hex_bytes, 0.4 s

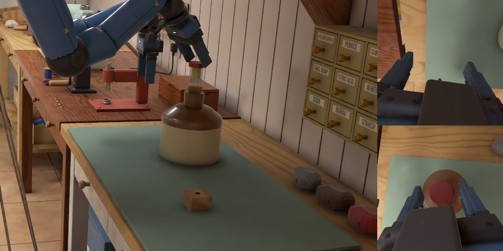R 48 294 1689, 47 81 35, 59 0 -80, 66. L -101 401 1917, 0 100 0, 29 0 -96, 94. Base. Camera 586, 2 28 96, 100 -8 0

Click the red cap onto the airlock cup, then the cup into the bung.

5CF80D5948008008004D6800800800800800800000800800800
